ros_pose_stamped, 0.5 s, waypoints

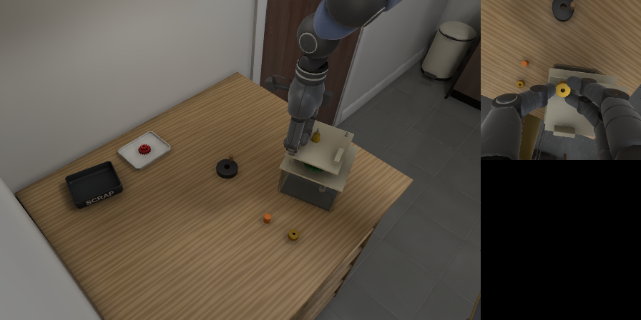R 643 -111 176, 1 0 -100, 30 -95 0, 14, tips 0 -19 177, 15 18 178, -15 18 178. Base. Camera 386 428 754, 41 -53 -74, -77 -63 3
pose: {position: {x: 0.6427, y: -0.1114, z: 0.1761}, orientation: {x: -0.988, y: -0.151, z: -0.004, w: 0.002}}
gripper: {position: 0.0143}
thumb: {thumb_x: 0.0000, thumb_y: -0.0189, thumb_z: 0.1767}
index: {index_x: 0.0152, index_y: 0.0180, index_z: 0.1782}
middle: {middle_x: -0.0152, middle_y: 0.0177, middle_z: 0.1778}
base: {forward: 0.0000, left: 0.0000, turn_left: 0.000}

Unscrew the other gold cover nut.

pose: {position: {x: 0.6395, y: -0.1122, z: 0.1757}, orientation: {x: -0.863, y: -0.506, z: -0.008, w: 0.002}}
gripper: {position: 0.0003}
thumb: {thumb_x: 0.0000, thumb_y: -0.0100, thumb_z: 0.1736}
index: {index_x: 0.0152, index_y: 0.0113, index_z: 0.1755}
middle: {middle_x: -0.0152, middle_y: 0.0116, middle_z: 0.1761}
